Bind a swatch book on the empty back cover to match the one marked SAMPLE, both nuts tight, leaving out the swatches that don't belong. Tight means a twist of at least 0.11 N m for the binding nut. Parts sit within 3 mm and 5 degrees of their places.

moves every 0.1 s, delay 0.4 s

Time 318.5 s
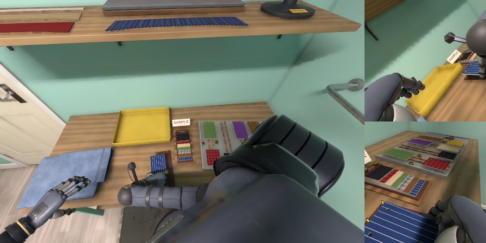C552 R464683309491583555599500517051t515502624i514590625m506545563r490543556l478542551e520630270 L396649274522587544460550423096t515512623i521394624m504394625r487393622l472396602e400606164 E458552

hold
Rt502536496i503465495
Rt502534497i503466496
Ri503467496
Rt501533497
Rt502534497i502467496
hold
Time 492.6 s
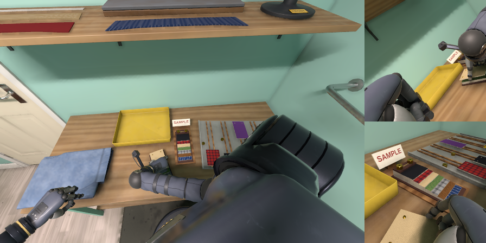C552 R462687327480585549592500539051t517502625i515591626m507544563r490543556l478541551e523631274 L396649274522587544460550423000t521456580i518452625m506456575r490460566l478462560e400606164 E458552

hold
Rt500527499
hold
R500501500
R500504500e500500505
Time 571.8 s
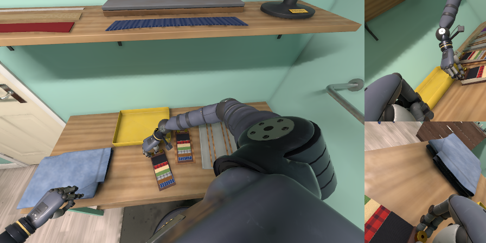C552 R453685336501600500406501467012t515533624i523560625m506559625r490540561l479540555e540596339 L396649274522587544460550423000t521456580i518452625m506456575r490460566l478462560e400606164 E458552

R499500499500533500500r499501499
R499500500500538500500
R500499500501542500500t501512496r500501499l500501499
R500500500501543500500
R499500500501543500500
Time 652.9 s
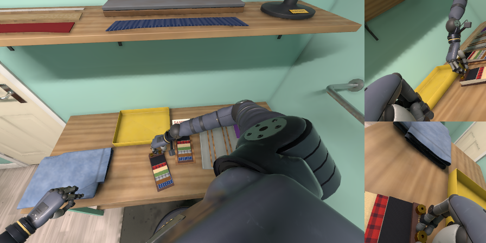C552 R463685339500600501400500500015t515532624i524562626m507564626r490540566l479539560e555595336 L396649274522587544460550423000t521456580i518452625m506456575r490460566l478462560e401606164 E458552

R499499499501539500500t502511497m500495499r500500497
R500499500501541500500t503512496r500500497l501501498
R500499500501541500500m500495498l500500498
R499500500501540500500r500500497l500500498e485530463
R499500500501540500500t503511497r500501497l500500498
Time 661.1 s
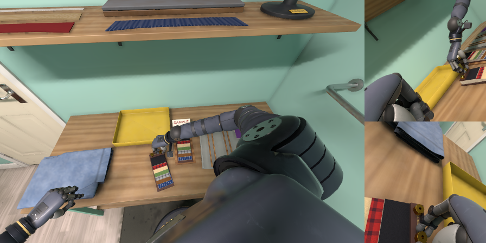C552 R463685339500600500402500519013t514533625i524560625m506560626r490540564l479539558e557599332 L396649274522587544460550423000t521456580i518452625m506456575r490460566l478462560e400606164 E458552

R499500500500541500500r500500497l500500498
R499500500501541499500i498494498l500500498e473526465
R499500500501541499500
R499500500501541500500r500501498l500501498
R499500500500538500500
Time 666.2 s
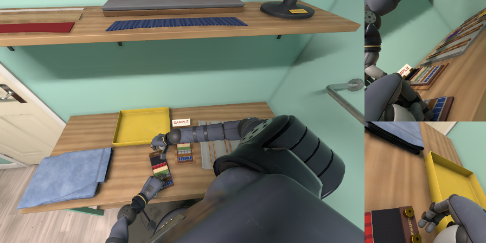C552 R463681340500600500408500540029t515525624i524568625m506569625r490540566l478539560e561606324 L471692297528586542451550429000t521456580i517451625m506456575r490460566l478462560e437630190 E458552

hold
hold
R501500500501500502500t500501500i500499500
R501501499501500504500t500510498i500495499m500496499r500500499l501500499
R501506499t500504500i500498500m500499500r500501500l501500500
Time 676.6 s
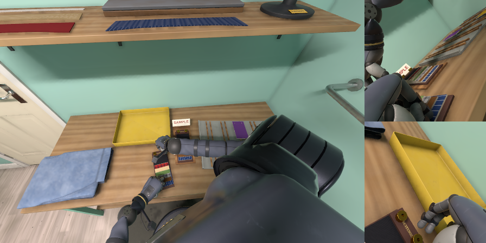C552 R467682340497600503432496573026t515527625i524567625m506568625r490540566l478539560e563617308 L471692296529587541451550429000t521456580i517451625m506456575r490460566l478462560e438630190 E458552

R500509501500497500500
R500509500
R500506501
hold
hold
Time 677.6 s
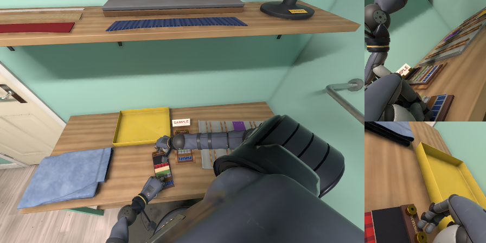C552 R467685340496600502415496552025t515527625i524567625m506567625r490540566l478539560e565611316 L471692296529587541451550429000t521456580i517450625m506456575r490460566l478462560e438630190 E458552

Ri499494500m500494500
Rt500501500i499498500m500499500
Rt501509498i499496498m500496498r500500499l501500499
Rt502520494i498490496m500491495r500500497l501500497
Rt503529488i497485493m499486492 Li498493501
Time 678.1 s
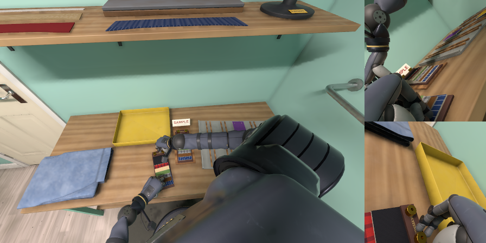C552 R467685340496600503415495552016t515529624i524560626m506560626r490540566l478539560e565611316 L471692296529587541451550429000t521456580i517450625m506456574r490460566l478462560e438630190 E458552

R500501500500501500500t503527489r500500497l501500497
R500501501500508500500i497485494m499486493r500500497l500500498
R500501501500515500500t503525489i498488495r500500497l500500498
R500501501500519500500t502518493i499492497m500490495r500500497l500500498e494515480
R500501501499520500500t502517494r500500497l500501498
R500501501499520500500i498492497m500490495l500501498
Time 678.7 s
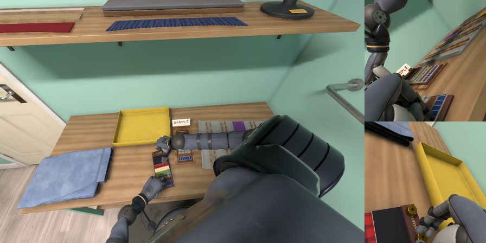C552 R467685340496600503416495554008t516535623i523556624m505559625r490540563l479539556e565611315 L471692296529587541451550429000t521456580i517450625m506456574r490460566l478462560e438630190 E458552

R500501500500519499500r500501498l500501498
R499501500500519499500t502520493i497490497m500489495l500501498
R499501500500518500500t502521492i497489496m500488495r500501498
R500501500500511500500t503524490i497487495m500486494r499501499l500501499 Li499493501
Rt504527489i497486494m500485493r499501499
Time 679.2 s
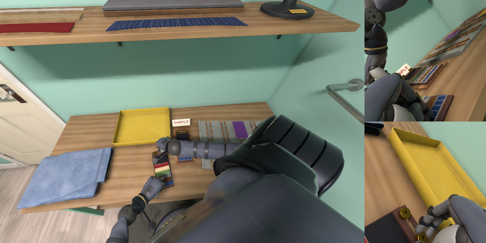C552 R467685340497600503439495579010t515534624i524557625m506560625r490540559l479540553e562619305 L471692296529587541451550429000t521456580i517450625m506456574r490460566l478462560e438630190 E458552

Rr499502499
Rt504526489m499484492
R500501500500502500500
R499501500500508500500
R499502500500515500500
R499502500500519500500 Li498492501
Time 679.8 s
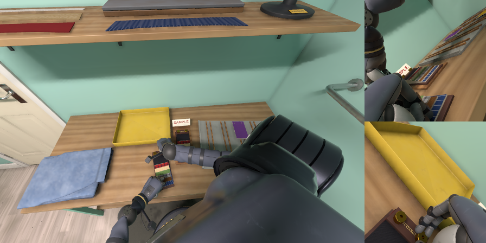C552 R467685340498600504456495590010t515534624i525557625m507560626r490542556l478542551e557624297 L471692296529587541451550429000t521456580i517450625m506456574r490460566l478462560e438630190 E458552

R500501500499520500500
R499501500499519500500
R499502500500519499500e479506489
R499501500500519499500
R499502500500520500500e480503496
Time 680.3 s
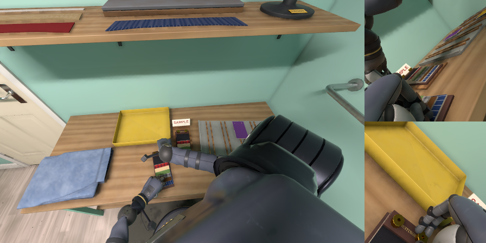C552 R467685340498600505474495596009t515534623i525557625m507560626r490543556l478542551e552627292 L471692297529587541451550429000t521456580i517450625m506456574r490460566l478462560e438630190 E458552

R499502499500520500500t505526489e482500506
R499501499499519500500e484498513
R499502500499519500500e484497515
R499502500499518500500e483498510
R499501499499512499500
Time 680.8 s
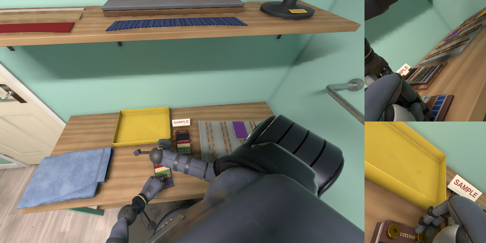C552 R467685340500600505509495599009t515534623i525557625m507560626r490543556l478542551e541630286 L471692296529587541451550429000t521456580i517450625m506456574r490460566l478462560e438630190 E458552

hold
hold
R500502499500505500500
R499502499500511500500
R499502499499514500500
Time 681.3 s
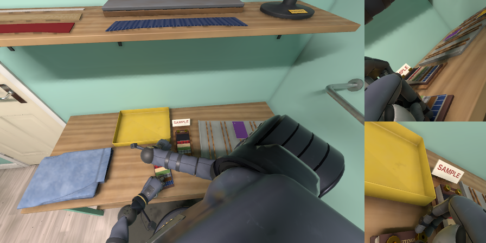C552 R467685340502600504539496592009t516534623i525557625m507560626r490543556l478542551e533629291 L471693296529587541451550429000t521456580i517450625m506456574r490460566l478462560e438630190 E458552

R499502499499514500500
R499502499500514500500
R499502499500514500500
R499502499499509500500
hold
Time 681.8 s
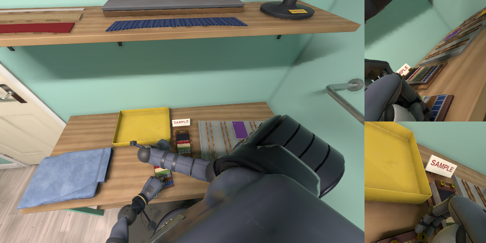C552 R467685340502600504551495586009t516534623i525557625m507560626r490543556l478542551e529629290 L471693296529587541451550429000t521456580i517450625m506456574r490460566l478462560e438630190 E458552

hold
Rt503513495i498492497m499491496
R499501499t500501500i500499500m500499500
Rt500499500i500501500m500502500
Rt500497500i500502500m501503500
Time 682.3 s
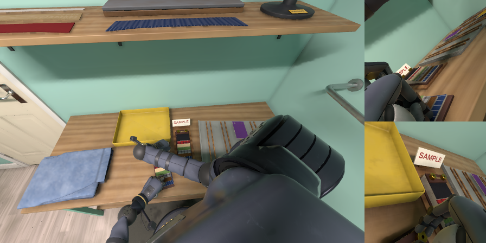C552 R467685340503600504566495575009t516534623i525557625m507560626r490543556l478542551e522629288 L471693296529587541451550429000t521456580i517450625m506456574r490460566l478462560e438630190 E458552

Rt500496500i499503500m500503500
Rt500494500i499507499m500505499r500499502l500499501
Ri498506499r500499505l501499504
Rt499496501r500497506l501499504
Rm500500501r500498506l502499505
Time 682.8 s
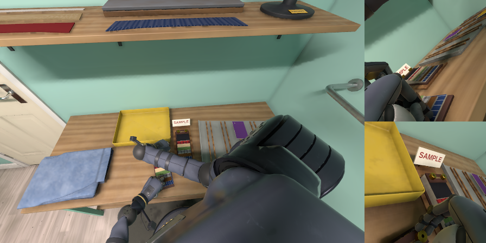C552 R467685340503600503566495575015t516532624i526561626m507564626r490543556l478542551e522629288 L471693296529587541451550429000t521456580i517450625m506456574r490460566l478462560e438630190 E458552

Ri500500501m500499501r500499505l501499504 Li499493501
R500500502500496500500m500499500l501499504
R501499502500490500500 Li499494501
R502499502500485500500
R501500502500483500500e521500508
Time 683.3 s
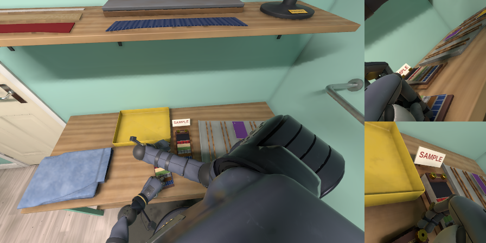C552 R466685340503600503566496575026t515527624i524567625m506568626r490540563l478540557e522629288 L471693297528587541451550429000t521456580i517449625m506456574r490460566l478462560e438630190 E458552

R500500501500483500500
R500500501500483500500
R500500501500483501500 Li499494501
R500501501500483501500
R501501500500484500500
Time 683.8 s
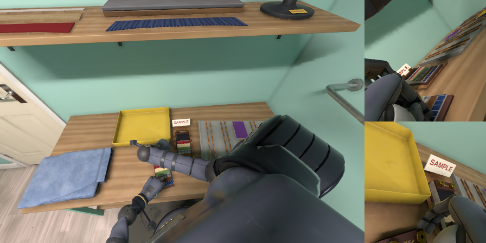C552 R467685340502600504548496588026t515526624i524567626m506567625r490540566l478539560e529629290 L471692297529587541451550429000t521456580i517450625m506456574r490460566l478462560e438630190 E458552

R501500501500484500500
R500500501500483500500
R500501500500483500500
R500501500500483500500e519493513
R500500501500483500500
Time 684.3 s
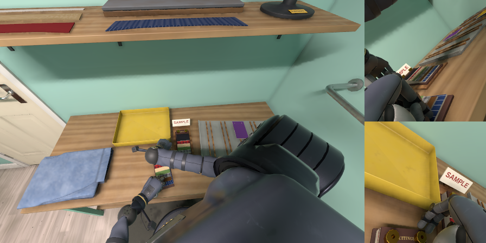C552 R467685340501600504519495598026t515526624i524567626m506567625r490540566l478539560e539628293 L471692297529587541451550429000t521456580i517450625m506456574r490460566l478462560e438630190 E458552

R500500502499484501500
R501500501499484501500
R501500501500483500500
R500500501500483500500
R500500501500483500500
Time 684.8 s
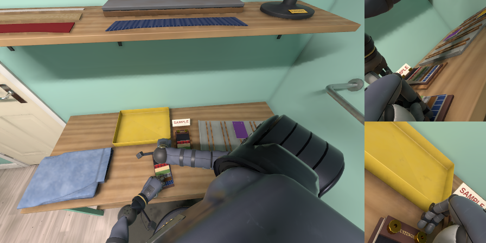C552 R467685340500600505487495599026t515526624i524567626m506567625r490540566l478539560e549625299 L471692297529587541451550429000t521456580i517450625m506456574r490460566l478462560e438630190 E458552

R500501501500484500500
R500501501500484501500
R500500501499483501500
R501500501499483500500
R500500501500483500500e508485518
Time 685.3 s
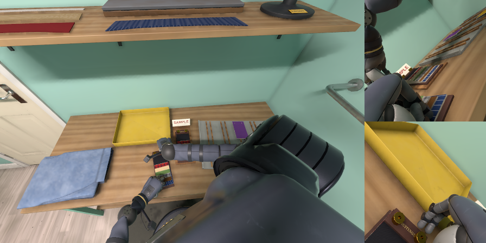C552 R467685340499600504457496590026t515526624i524567626m506567625r490540566l478539560e557621305 L471692297529587541451550429000t521456580i517450625m506456574r490460566l478462560e438630190 E458552

R500500501500483500500
R501500501500484500500
R500501501500484500500
R500501501499483500500
R500501502499487500500
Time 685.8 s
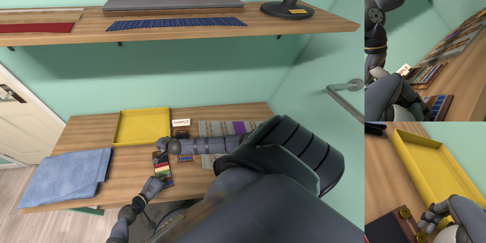C552 R467685340497600504432495573026t515526624i524567626m506567625r490540566l478539560e562614313 L471693297528587541451550429000t521456580i517450625m506456574r490460566l478462560e438630190 E458552

R500501501
R500502500500498501500
Li499494501
R500501501500500500500t500505500i500493500m500495500
hold
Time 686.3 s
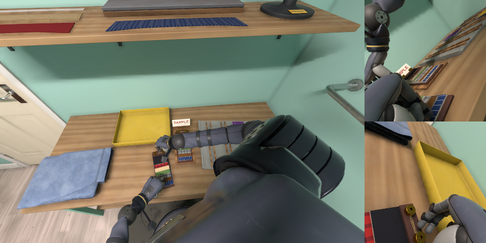C552 R467685341497600502415496552026t515526624i524567626m506567625r490540566l478539560e564607321 L471693296529587541451550429000t521456580i517450625m506456574r490460566l478462560e438630190 E458552

Rt500505500i500493500m500495500
Rt500500499i500493500m500495500
Rt500499500i499493500m500495500
Ri499491499m500494500
Rt500502500i499495498m500498499
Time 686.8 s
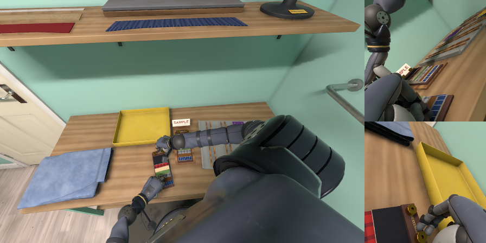C552 R467685341496600502415495552018t515529625i524561626m506563625r490540566l478539560e564607322 L471693297528587541451550429000t521456580i517450625m506456574r490460566l478462560e438630190 E458552

R501501500t501512497i498493497m500495497r500500499l501500499
Rt502521494i497490496m500491496r500500497l501500497
Rt502519494i497489496m499490496
R500501501500505500500t502520493i497488496m499489495r500500497l501500497
R500501501500512500500t502523492i497487495m499487494r500500497l501500497 Li499495501
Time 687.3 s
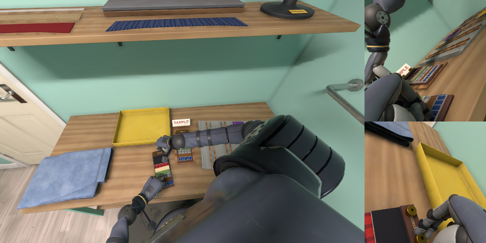C552 R467685341496600502415495552012t515529625i524554626m506558625r490540566l478539560e564607322 L471693297529587541451550429000t521456580i517450625m506456574r490460566l478462560e438630190 E458552

R501501501500517499500t503525490i497486494m500486493
R501501501500519499500t503528488i496485493m499485492r500500497l500500498
R500502500500520500500t504525490i496487494m499485492r500501497l500500498e493515483
R500501500500520500500t505528488i496486493m499484491l500500498
R501501501500520500500t507528489i498485493r500501498l500501498 Li499496501
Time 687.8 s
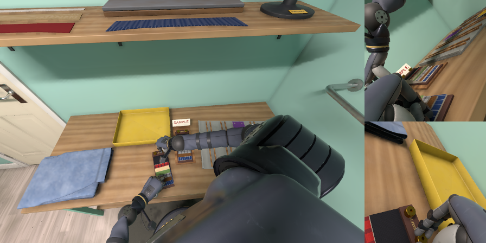C552 R467685341496600503421495561008t514532624i524553626m506558626r490540561l479539555e564609319 L471693297529587541451550429000t521456580i517449625m506456574r490460566l478462560e438630190 E458552

R501501500500519500500m499483491
R500501500500515499500i498486494m498481491r499501499 Li499497500
Li499498500
R500501499500502500500t509528489i497488495m497480490r500501499l500501499
Rt508528488i498488495m495479489r500502499 Li499497500
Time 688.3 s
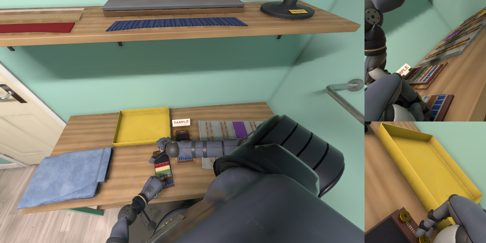C552 R467685341497600504448495585009t511532624i522552625m508560626r490541557l479540552e560617310 L471693297529587541451550429000t521456580i517449625m506456574r490460566l478462560e438630190 E458552

R500500500t504517492i498490496m497493497l500501499 Li500500499
hold
Rt502484504i504517502m500516504r500497510l501498509
Rt503481504i506520501m501515502
Rt503481504m501516502
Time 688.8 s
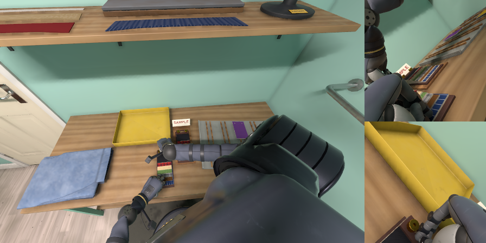C552 R467686340498600504457495590000t514545620i521546624m507549621r490543556l478541551e558620305 L471693297528587541451550429000t521456580i517448626m506456574r490460566l478462560e438630190 E458552

Ri503512500m501509501l500500502 Li500500499
Ri502507500
Ri501503500
Ri500499500
Li500500499
